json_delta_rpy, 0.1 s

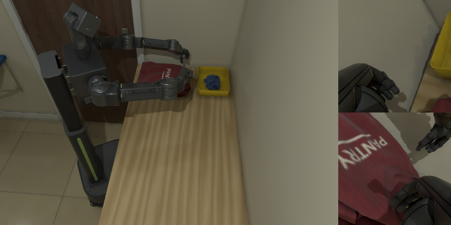R 605 -20 87, -2 -3 -100, 48 87 -4, 44, tips 12 11 105, 18 67 105, 4 68 105, -10 69 102, -23 70 92. L 714 180 117, 8 4 -100, -90 -44 -9, 44, tips 13 -11 104, 18 -67 106, 3 -68 105, -11 -68 103, -23 -70 92. Base. Camera 0 -1111 1265, 27 59 -76, 91 -41 1

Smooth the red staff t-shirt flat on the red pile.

{"right": {"position": {"x": -0.7, "y": 0.0, "z": -5.6}, "rotation": {"roll": 1.0, "pitch": -0.5, "yaw": 0.0}}}
